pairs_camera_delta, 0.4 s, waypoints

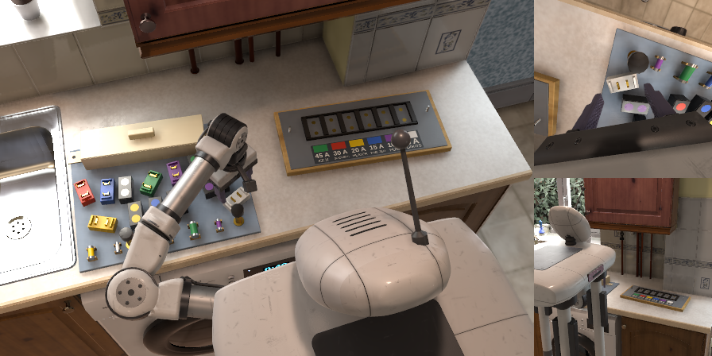R -76 22 1351, 1 50 86, -72 60 -34, 70. Base. Camera 1252, -1 -51 -86

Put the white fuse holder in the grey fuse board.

position x=+1 y=+24 z=+41 rotation rx=+0.2 ry=+0.7 rz=+0.2 | base forward=+0 left=+0 turn_left=+0.0
